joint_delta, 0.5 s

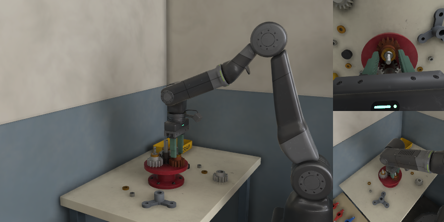R joints -1 26 86 0 67 8, 520 -59 927, 0 0 -100, 13 99 0, 42. Torso joints 349. Base. Camera 103 1085 1347, 36 -91 -21, -93 -37 -1

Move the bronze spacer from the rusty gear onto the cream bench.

R500500499500502499459
